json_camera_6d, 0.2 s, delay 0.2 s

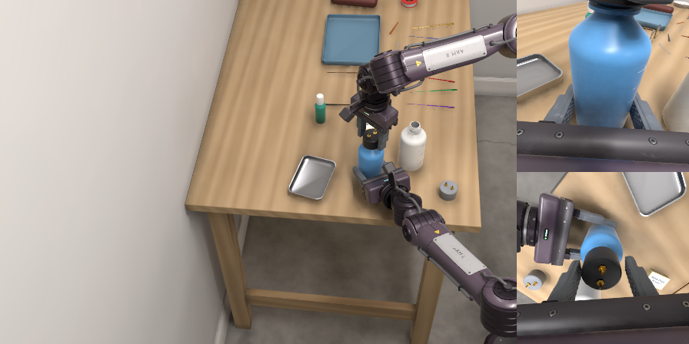R 278 -83 1705, 8 62 78, -67 -54 51, 55. L 286 -12 1796, -30 -49 82, 94 -32 15, 62. Camera 1450, -8 -62 -78
{"right": {"position": [0.278, -0.083, 1.705], "rotation": [-0.737, 0.562, -0.375, -0.671, -0.542, 0.506], "gripper": 0.055}, "left": {"position": [0.286, -0.012, 1.796], "rotation": [-0.185, -0.813, -0.553, 0.935, -0.318, 0.154], "gripper": 0.062}}

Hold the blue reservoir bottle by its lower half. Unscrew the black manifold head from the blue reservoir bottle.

{"right": {"position": [0.279, -0.083, 1.705], "rotation": [-0.981, -0.086, 0.173, 0.175, -0.778, 0.604], "gripper": 0.015}, "left": {"position": [0.286, -0.012, 1.796], "rotation": [-0.186, -0.814, -0.550, 0.935, -0.318, 0.154], "gripper": 0.052}}
